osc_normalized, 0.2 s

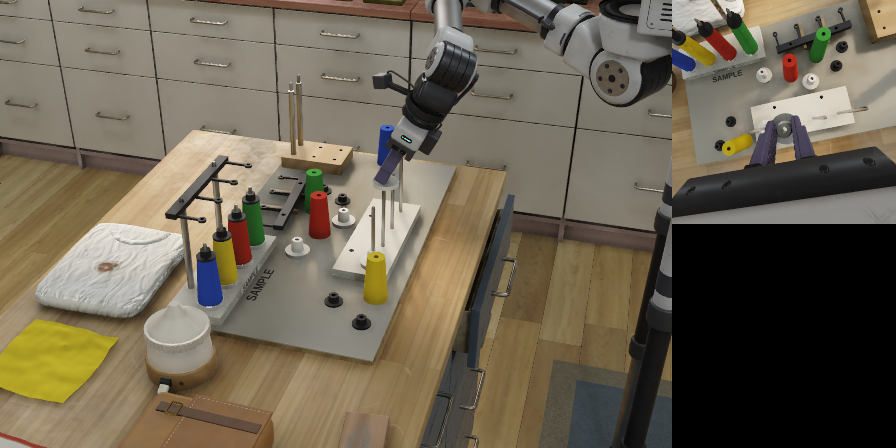R 601 220 173, 45 0 -89, 1 -100 1, 21. Base. Camera 234 1516 897, 28 -80 -52, -95 -33 -1

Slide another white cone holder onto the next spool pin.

[0.011, 0.000, -0.048, 0.000, 0.000, 0.000, 0.71, 0.000, 0.000, 0.000]
